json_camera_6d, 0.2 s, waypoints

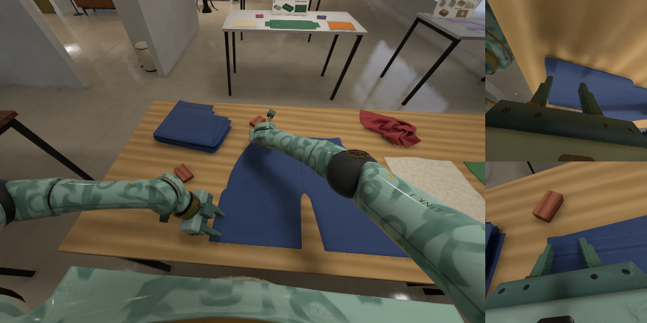R 89 -111 776, 7 -13 99, 99 8 -6, 50. L -73 191 535, 50 57 65, 11 -79 60, 50. Base. Camera 1420, 0 -60 -80
{"right": {"position": [0.089, -0.111, 0.776], "rotation": [0.073, -0.988, -0.135, 0.995, 0.082, -0.064], "gripper": 0.050}, "left": {"position": [-0.073, 0.191, 0.535], "rotation": [-0.857, 0.229, 0.462, 0.112, -0.791, 0.601], "gripper": 0.050}, "base": [0.000, 0.000, 0.000]}

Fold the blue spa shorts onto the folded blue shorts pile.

{"right": {"position": [0.090, -0.110, 0.777], "rotation": [0.074, -0.987, -0.141, 0.995, 0.083, -0.059], "gripper": 0.050}, "left": {"position": [-0.073, 0.191, 0.534], "rotation": [-0.856, 0.228, 0.463, 0.109, -0.797, 0.594], "gripper": 0.050}, "base": [0.000, 0.000, 0.000]}
